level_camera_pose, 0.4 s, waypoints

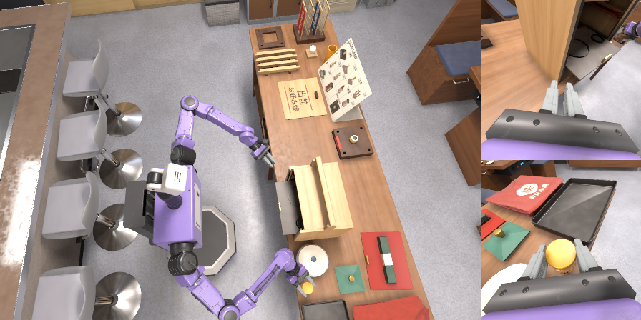R 262 1518 3, 56 55 -62, -74 0 -67, 52. L 114 1442 616, 64 53 -55, -65 0 -76, 16. Base. Camera 1602, -4 91 41, 100 4 0
R565880251556555438426500433052 L529860404564553445435500424016 B500500500

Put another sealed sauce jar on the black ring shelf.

R548863282576554464457500410040
